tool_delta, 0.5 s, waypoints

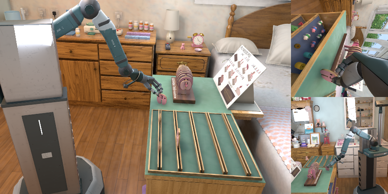R 95 638 1203, 66 63 -42, 54 0 84, 15, tips 15 33 125, 21 63 125, 4 62 125. Base. Camera 706, 2 49 87, 100 -3 0

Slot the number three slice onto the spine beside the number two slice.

R511501510500500500485t500510500i500492501m500490500 B500500500
